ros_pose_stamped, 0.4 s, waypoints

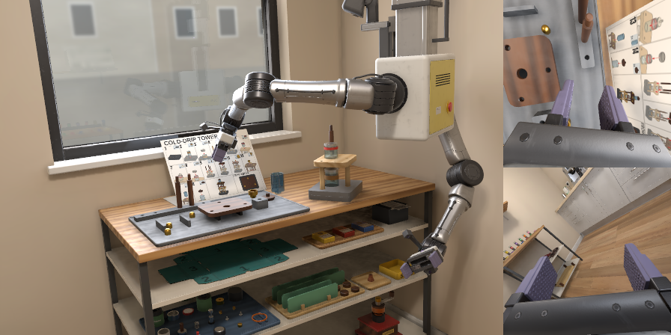R -98 238 682, -7 100 5, 85 8 -52, 94. L 675 316 1004, 30 34 -89, 76 -65 0, 37. Base. Camera -595 1670 1344, 62 -76 -21, -78 -62 -6
right_pose: {position: {x: -0.0977, y: 0.2381, z: 0.6817}, orientation: {x: -0.590, y: -0.357, z: -0.332, w: 0.643}}
right_gripper: {position: 0.0940}
left_pose: {position: {x: 0.6754, y: 0.3158, z: 1.0038}, orientation: {x: -0.884, y: -0.406, z: -0.212, w: 0.097}}
left_gripper: {position: 0.0374}
base: {forward: 0.0000, left: 0.0000, turn_left: 0.000}

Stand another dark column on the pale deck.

right_pose: {position: {x: -0.0975, y: 0.2378, z: 0.6816}, orientation: {x: -0.590, y: -0.357, z: -0.332, w: 0.643}}
left_pose: {position: {x: 0.7313, y: 0.3969, z: 0.9676}, orientation: {x: -0.869, y: -0.425, z: -0.230, w: 0.110}}
base: {forward: 0.0002, left: -0.0001, turn_left: 0.000}
